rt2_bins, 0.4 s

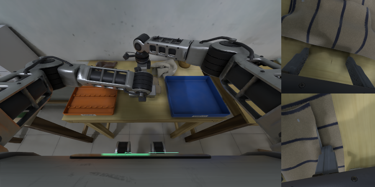R 517 -8 17, 0 0 -100, 100 -1 0, 0. L 382 -8 19, 37 0 -93, -1 -100 0, 80. Base. Head 0 56. Camera 111 0 441, 56 0 -83, 0 -100 0

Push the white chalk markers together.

0 114 128 128 128 128 128 255 113 128 128 128 128 128 70 128 128 128 128 128
